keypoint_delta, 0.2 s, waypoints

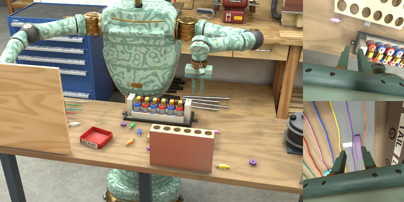R -649 846 1420, 1 100 1, -14 1 -99, 38. L 192 742 1414, 0 100 0, -98 0 22, 21. Base. Camera 917, -1 49 87, 100 1 0

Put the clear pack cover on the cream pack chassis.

R486507492503500497494499498 L500500500501500501501500501 B500500500
